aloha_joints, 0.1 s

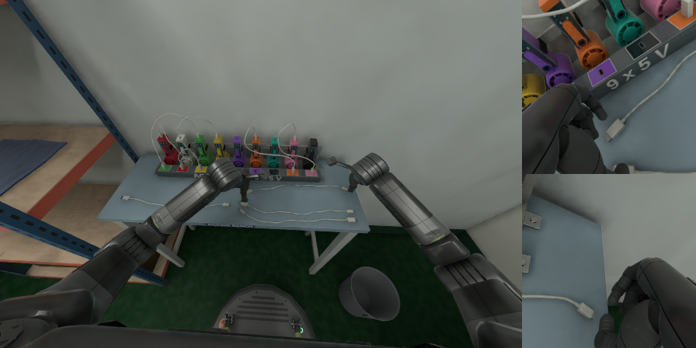R joints 35 41 -35 101 16 -90 57, 516 -327 32, -5 -9 -99, 88 -48 0, 5, tips 18 33 106, 18 61 108, 6 44 74, -10 40 66, -21 39 60. L joints 37 24 -47 109 22 -89 53, 469 78 32, -9 -11 -99, -100 0 9, 38, tips 15 -9 119, 15 -82 116, 6 -44 74, -10 -40 66, -21 -39 60. Torso joints 292. Base. Camera 91 4 580, 65 4 -76, 5 -100 0
[0.653, 0.414, -0.812, 1.896, 0.378, -1.553, 0.931, 0.40, 0.015, -0.009, 0.119, 0.015, -0.082, 0.116, 0.006, -0.044, 0.074, -0.010, -0.040, 0.066, -0.021, -0.039, 0.060, 0.611, 0.711, -0.613, 1.766, 0.284, -1.577, 0.996, 0.05, 0.018, 0.033, 0.106, 0.018, 0.061, 0.108, 0.006, 0.044, 0.074, -0.010, 0.040, 0.066, -0.021, 0.039, 0.060, 0.292, 0.000, 0.000, 0.000]

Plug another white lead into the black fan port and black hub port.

[0.706, 0.399, -0.873, 1.861, 0.295, -1.596, 0.902, 0.29, 0.016, -0.019, 0.106, 0.017, -0.072, 0.108, 0.006, -0.044, 0.075, -0.010, -0.040, 0.066, -0.021, -0.039, 0.060, 0.611, 0.711, -0.613, 1.766, 0.284, -1.577, 0.996, 0.05, 0.018, 0.033, 0.106, 0.018, 0.061, 0.108, 0.006, 0.044, 0.073, -0.010, 0.040, 0.066, -0.021, 0.039, 0.059, 0.292, 0.000, 0.000, 0.000]
